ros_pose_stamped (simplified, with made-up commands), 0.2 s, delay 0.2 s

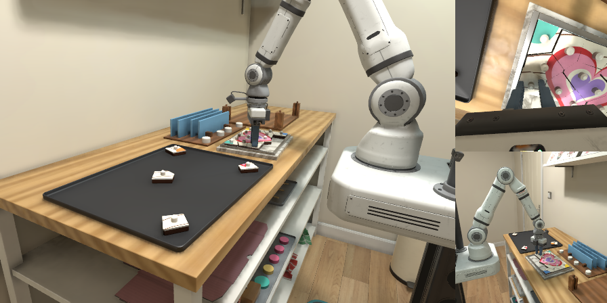R 456 -65 921, 0 0 -100, 48 -88 0, 26. Base. Camera 107 847 1200, 42 -85 -31, -89 -45 4
pose: {position: {x: 0.4559, y: -0.0647, z: 0.9208}, orientation: {x: 0.969, y: 0.245, z: -0.001, w: 0.002}}
gripper: {position: 0.0257}
base: {forward: 0.0000, left: 0.0000, turn_left: 0.000}

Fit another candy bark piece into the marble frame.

pose: {position: {x: 0.4553, y: -0.0642, z: 0.9286}, orientation: {x: 0.969, y: 0.245, z: -0.001, w: 0.003}}
gripper: {position: 0.0261}
base: {forward: -0.0002, left: 0.0000, turn_left: 0.000}
